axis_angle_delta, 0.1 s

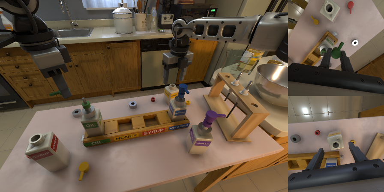R 545 -244 132, 0 -1 -100, 16 -99 1, 72. L 435 147 217, 0 0 -100, 86 50 0, 26. Base. Camera 123 -18 424, 75 -16 -64, -21 -98 0

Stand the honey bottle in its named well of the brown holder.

left position: -0.6 -1.3 1.2; rotation: 0.00 0.00 1.00 21.0; gripper: 1.8
base: 0.0 0.0 0.0
